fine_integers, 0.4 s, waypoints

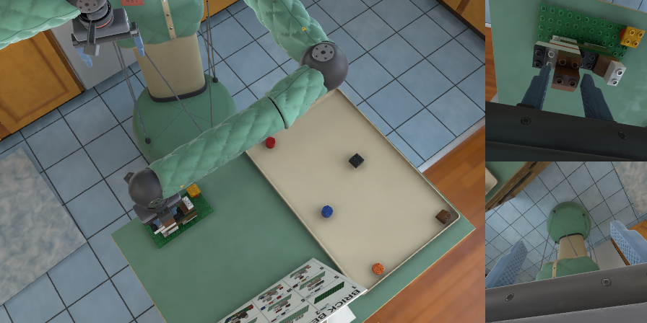R 490 -83 450, 0 0 -100, 0 -100 0, 110. L 787 -72 137, 0 0 -100, -39 92 0, 41. Camera 1204 79 1335, -40 7 -91, 22 97 -3
48952,-8328,44954,-31409,7,-76,11000,78714,-7152,13694,-6224,30786,1,4053

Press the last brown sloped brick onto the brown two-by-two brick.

48953,-8360,44945,-31404,-2,-75,11000,79394,-3741,16581,-7417,30528,31,4053
